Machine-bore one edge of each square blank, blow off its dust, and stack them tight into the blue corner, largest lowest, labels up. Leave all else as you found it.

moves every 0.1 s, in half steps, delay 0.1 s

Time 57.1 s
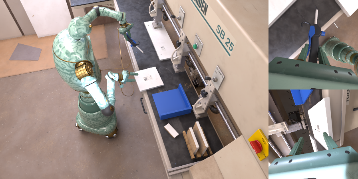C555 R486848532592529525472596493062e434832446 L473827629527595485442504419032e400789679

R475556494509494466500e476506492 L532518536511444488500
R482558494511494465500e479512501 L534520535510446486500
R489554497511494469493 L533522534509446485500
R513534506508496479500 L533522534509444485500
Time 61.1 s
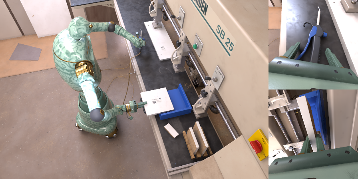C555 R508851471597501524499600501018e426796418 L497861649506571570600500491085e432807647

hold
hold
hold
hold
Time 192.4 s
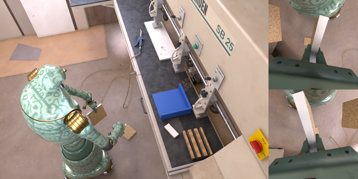C555 R440947455478595521434470569018e437848389 L385954514520596479433529568018e326848513

hold
hold
R498498501
hold
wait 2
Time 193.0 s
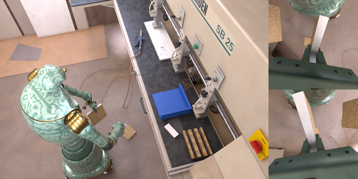C555 R440947455478595521434470569018e436848390 L385954514520596479433529568018e326848513

R499498498 L499498498
R499504498e501508497 L497504499e496508500
R499510498499500503500e501516497 L497512499e496518500
R499518498e501526497 L499520498e494526501
R500526500e501532494 L500526500e494534501
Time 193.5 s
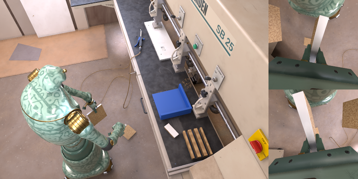C555 R440949455478595521434470569018e436850390 L385956514520596479433529569018e326850513

R499534498e501540494 L500534500e494542501
R499540498e502544496 L500542500e496546500
R499546498e502546499 L499548498e502548499
R499550498e500546504 L499550498498500501500e506548499
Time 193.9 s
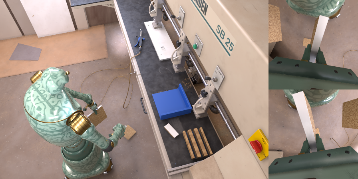C555 R440958455478595521434470569018e436860390 L385965514520596479433529568018e326861512

R499546498e501546502 L499546498e503546501
R500538500e505544497 L500540500e495546503
R500536500e506544494 L498538501e490546506
R499540498e505544497 L500540500e493546504
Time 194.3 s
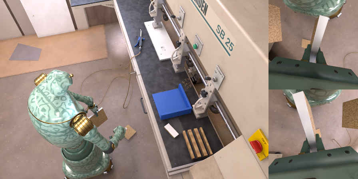C555 R440968455478595520434470569018e437870390 L385975514519596478433529568018e326870512

R499540498e505544497 L500540500e494544506
R499538498e505542497 L499540498e494544506
R497536499e507542496 L499538498e492544505
R497536499e507542496 L499538498e490544506
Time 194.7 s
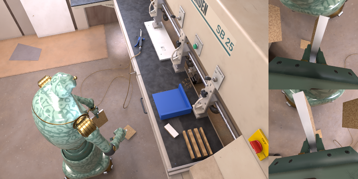C555 R439977454478595521434470569018e437879389 L385984513519596478433529568018e325880513

R500538500e505544497 L499538498e493544507
R500538500e505544497 L497540499e494544506
R499538498e505542497 L500538500e494544506
R499536498498500501500e507542496 L500536500e494544506
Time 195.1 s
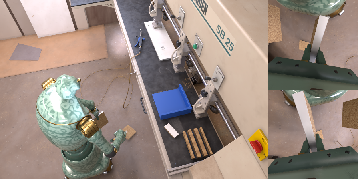C555 R439985454478595521434470569018e438886389 L385992513519596478433529568018e324887514

R494548494e502546499 L500540500e496546505
R489556490e499546498 L500542500e494544506
R484560486e496548498 L500540500e493546507
R485562483e494548499 L502538499e493544507
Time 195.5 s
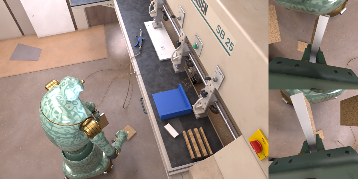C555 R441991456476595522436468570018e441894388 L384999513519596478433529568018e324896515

R484564482e494548499 L500538500e494544506
R485566479e494548501 L501540502e497544507
R486564478e493548497 L498538501e494544506
R487562475e493546497 L500538500e494544506
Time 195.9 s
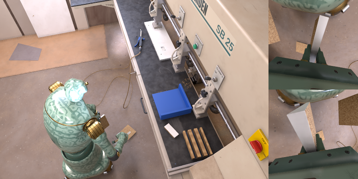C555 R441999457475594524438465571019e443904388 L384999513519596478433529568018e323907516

R497500499503500498500 L496502498e506500499
R497504499 Le508504497
L493506493
hold
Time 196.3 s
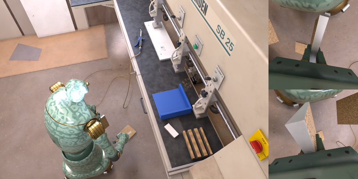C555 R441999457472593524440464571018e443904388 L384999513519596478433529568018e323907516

hold
R515496512 L511496510
R531488530 L523496521
R546488547 L529494527
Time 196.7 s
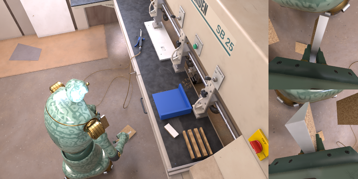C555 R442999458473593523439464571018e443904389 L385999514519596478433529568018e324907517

R546500547501500497500 L526496526
R536520539508502486500 L526496526501500497500
R520540525516504473500 L529496527
R507552512520506468500 L526496526
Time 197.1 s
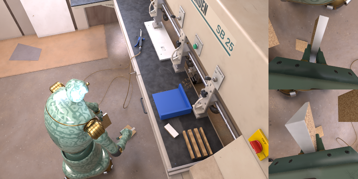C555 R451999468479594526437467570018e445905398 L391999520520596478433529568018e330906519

R503552508519504469500 L529494527
R500532504512502481500 L529496527
R497508499 L525494525501500497500
L515496517
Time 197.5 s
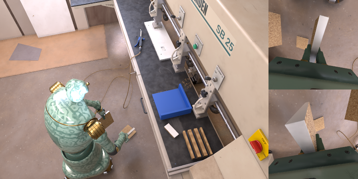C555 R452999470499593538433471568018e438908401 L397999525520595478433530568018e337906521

hold
hold
hold
R499502498 L499500498
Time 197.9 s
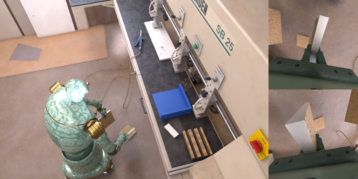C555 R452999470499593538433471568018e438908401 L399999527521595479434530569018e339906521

R498512497e493516497 L498512497e496518498
R496526498e491534494 L498528497498500501500e492536495
R495542496500500500500e494546494 L495542496e492550498
R497550499500500500500e498548504 L497550499e501550497
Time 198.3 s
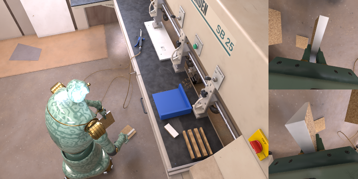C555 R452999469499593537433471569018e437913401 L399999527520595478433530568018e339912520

R497552499e497546507 L497552499e503548498
R499544498e498544501 L499546498e500548500
R499538498e499544494 L499540498e494546501
R499536498e499542494 L499538498e492546503
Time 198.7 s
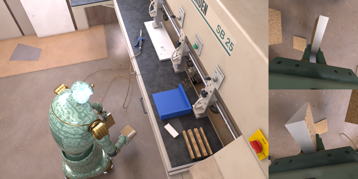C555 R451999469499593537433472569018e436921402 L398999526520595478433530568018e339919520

R500534500e499542494 L500534500e490544504
R500536500e500542496 L501536502e493544504
R500536500e500542496 L498536501e492544503
R500536500e500542496 L501536502e492544503
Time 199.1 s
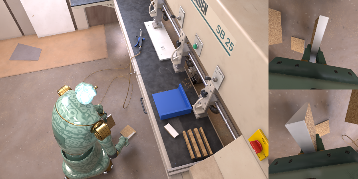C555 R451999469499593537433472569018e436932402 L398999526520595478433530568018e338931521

R501534502e498542497 L503534501e494544501
R503534501e498542497 L504534502e494544501
R502526503e495540489 L502526503e487544501
R504512502503500498500e495528492 L503512505501500497500e487532501
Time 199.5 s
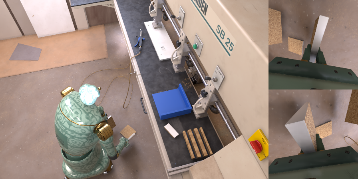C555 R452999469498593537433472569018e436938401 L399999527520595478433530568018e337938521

R505498504e495512496 Le492512498
R501494502e500502500
L501498497500500500500
hold
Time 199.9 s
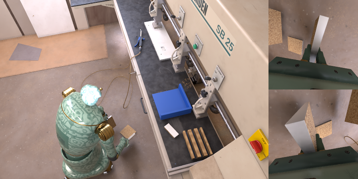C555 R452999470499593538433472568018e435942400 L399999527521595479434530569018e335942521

hold
Re513500499
R500496500e535496495
Re552494493
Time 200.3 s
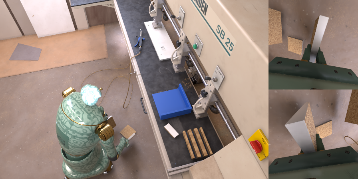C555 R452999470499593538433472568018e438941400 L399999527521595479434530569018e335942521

R502496499e557492497
Re555492501
Re552492503
Re549492507
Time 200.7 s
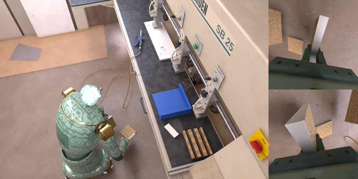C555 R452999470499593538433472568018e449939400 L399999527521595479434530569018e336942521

R500496500e548490512
Re535492511
R502496499
hold
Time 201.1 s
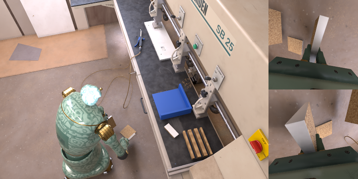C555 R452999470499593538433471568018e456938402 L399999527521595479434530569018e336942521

hold
hold
Le498500508
Le496496524
Le497492537
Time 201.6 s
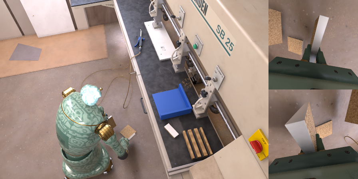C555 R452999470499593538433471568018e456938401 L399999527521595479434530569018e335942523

Le499490540
Le502490537
L499498498
hold
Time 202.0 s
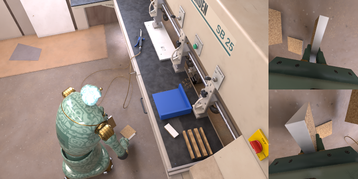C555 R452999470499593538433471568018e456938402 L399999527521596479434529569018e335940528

hold
L500496500
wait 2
B501500500
B504499500
B508498501
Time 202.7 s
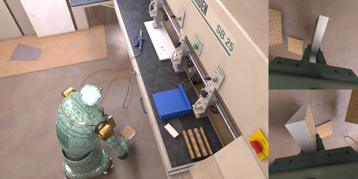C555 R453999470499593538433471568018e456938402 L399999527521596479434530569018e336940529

B512497501
B515496501
B517495501
B519494502
